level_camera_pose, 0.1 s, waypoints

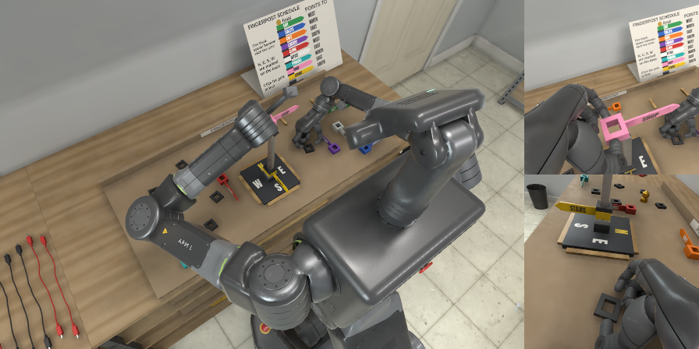R 179 978 735, 13 90 -42, -95 -1 -31, 26, tips 16 18 107, 16 75 108, 6 43 74, -10 40 66, -21 39 59. L 21 693 597, 39 88 27, 56 0 -83, 16, tips 17 -25 107, 17 -67 108, 6 -45 63, -10 -43 56, -22 -41 51. Base. Camera 1004, 1 85 53, 100 -1 0
R545745434513590458405499469026t500500500i500500500m500500500r500500500l500500500 L505673399539588527556500417016t500500500i500500500m500500500r500500500l500500500 B500500500

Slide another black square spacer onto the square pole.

R545748434t500499500r500499499 L508675401538589525556500417001t501489496i502512494l501501501 B500501500
